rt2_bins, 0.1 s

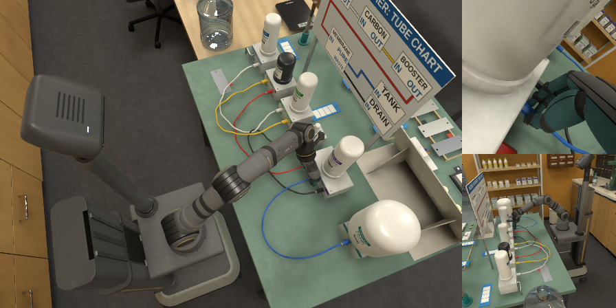R 563 28 48, 11 0 -99, -2 -100 0, 9, tips 14 29 105, 21 51 106, 5 50 106. Base. Camera 162 -207 1043, 14 39 -91, 94 -34 0

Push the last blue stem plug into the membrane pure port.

0 128 128 128 128 128 128 183 128 126 128 128 130 128 128 130 128 128 128 128
